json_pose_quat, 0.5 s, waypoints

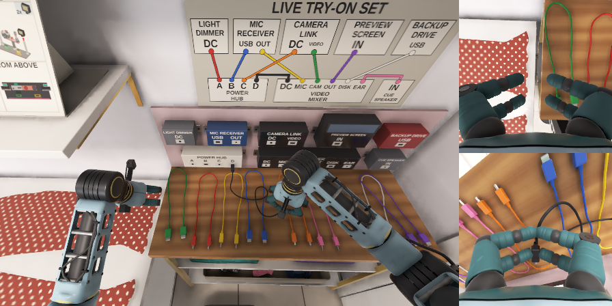R 424 -175 72, 4 -3 -100, 46 89 -1, 0, tips 19 -5 109, 19 7 109, -19 11 108, -19 -11 108. L 437 271 107, 37 0 -93, 0 -100 0, 28, tips 19 22 109, 19 -22 109, -19 -22 109, -19 22 109. Base. Head 0 49. Camera 131 0 671, 66 0 -75, 0 -100 0
{"right": {"position": [0.424, -0.175, 0.072], "rotation": [0.021, 0.237, 0.971, -0.009], "gripper": 0.000, "thumb": [0.019, -0.005, 0.109], "index": [0.019, 0.007, 0.109], "middle": [-0.019, 0.011, 0.108], "ring": [-0.019, -0.011, 0.108]}, "left": {"position": [0.437, 0.271, 0.107], "rotation": [0.001, -0.982, -0.001, -0.189], "gripper": 0.028, "thumb": [0.019, 0.022, 0.109], "index": [0.019, -0.022, 0.109], "middle": [-0.019, -0.022, 0.109], "ring": [-0.019, 0.022, 0.109]}, "base": [0.000, 0.000, 0.000], "head": [0.001, 0.848]}

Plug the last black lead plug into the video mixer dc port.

{"right": {"position": [0.507, -0.136, 0.071], "rotation": [0.025, 0.006, 1.000, -0.002], "thumb": [0.019, 0.005, 0.100], "index": [0.019, -0.008, 0.096], "middle": [-0.019, -0.003, 0.097], "ring": [-0.019, 0.003, 0.097]}, "left": {"position": [0.437, 0.270, 0.107], "rotation": [0.000, -0.982, -0.001, -0.187]}, "base": [0.001, 0.000, 0.000]}
